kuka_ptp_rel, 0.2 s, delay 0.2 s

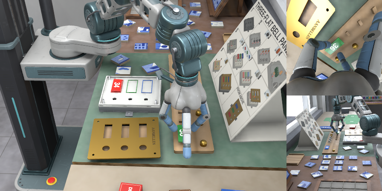R joints 15 39 43 67 0 70 -57, 500 -441 49, 0 1 -100, 100 4 0, 35, tips 0 -26 157, 124 0 138, 0 27 157, -124 0 138. Torso joints 501. Base. Camera 457 -1209 725, -7 80 -59, 100 7 -3

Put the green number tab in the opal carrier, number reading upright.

PTP_REL {A1 -0.10, A2 0.12, A3 0.41, A4 0.36, A5 0.01, A6 -0.77, A7 -0.03}
